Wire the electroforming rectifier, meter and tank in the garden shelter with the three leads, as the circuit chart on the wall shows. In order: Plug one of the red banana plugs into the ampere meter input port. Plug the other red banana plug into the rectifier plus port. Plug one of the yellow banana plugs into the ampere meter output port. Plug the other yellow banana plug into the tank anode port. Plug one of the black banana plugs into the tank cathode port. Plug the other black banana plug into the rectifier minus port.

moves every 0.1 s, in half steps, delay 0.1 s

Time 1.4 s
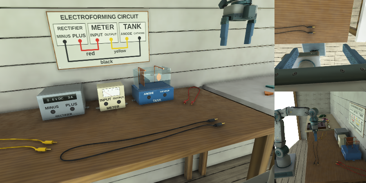C518 R592505402500600500595500532110e583452314

hold
B498500504
B493500515
B485500531
B477499548
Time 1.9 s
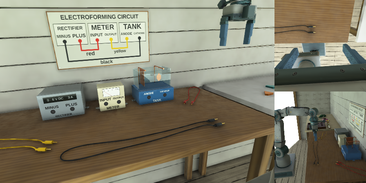C518 R591505401500600500594500534110e583452313

R498498497 B470498561
B466498571
B463497575
B462497577
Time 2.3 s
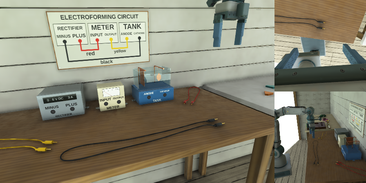C518 R576505388500600500587500550110e584452302

B462497577
R500500500 B464498571
B468498564
B473498554
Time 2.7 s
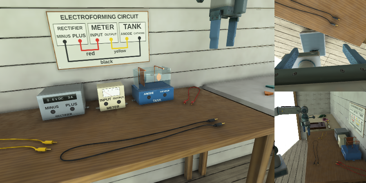C518 R563505370500600500575500567110e588452288

B480499541
R501502502 B487499524
B496500510
R501500504 B504500510
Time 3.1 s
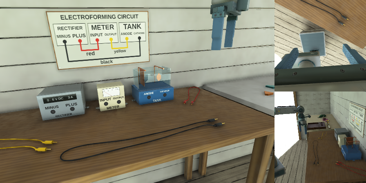C518 R558505360500600500567500574110e592452280

R500500503 B512500522
B519500541
R497500500 B526501557
R496500498 B531502569
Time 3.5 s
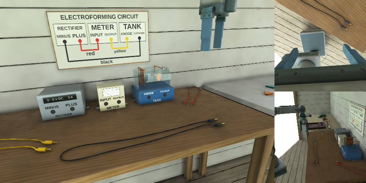C518 R547505360500600500562500578110e588452281

B535502576
R499500498 B537503580
B537503581
B536503580
